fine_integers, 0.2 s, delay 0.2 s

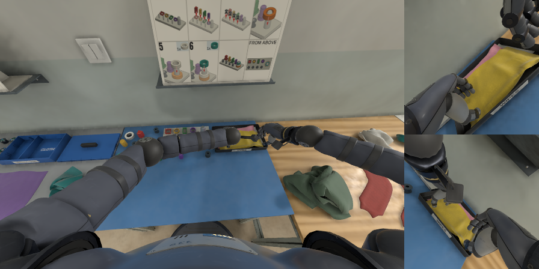R 509 -295 123, 13 3 -99, 92 38 13, 23, tips 15 28 124, 21 65 125, 4 65 125, -12 65 121, -28 68 109. L 555 -145 39, 2 -2 -100, -99 10 -2, 36, tips 15 -21 124, 21 -73 126, 4 -73 125, -12 -73 122, -27 -75 109. Base. Head 0 52. Camera 125 0 657, 62 0 -79, 0 -100 0
50923,-29468,12299,16975,25313,1407,2265,1513,2763,12400,2113,6533,12545,413,6524,12496,-1203,6550,12141,-2768,6765,10935,55521,-14533,3926,-21034,23322,-412,3634,1477,-2126,12449,2096,-7258,12573,383,-7260,12506,-1233,-7311,12164,-2710,-7487,10922,0,0,0,-4,9073

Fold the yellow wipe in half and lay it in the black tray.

50926,-29468,12295,16976,25313,1408,2262,1510,2775,12400,2115,6527,12546,415,6510,12493,-1201,6556,12138,-2760,6772,10933,55536,-14573,3011,-21037,23320,-411,3661,1489,-2101,12451,2093,-7264,12570,386,-7267,12502,-1230,-7317,12161,-2705,-7506,10922,13,0,-1,7,9073
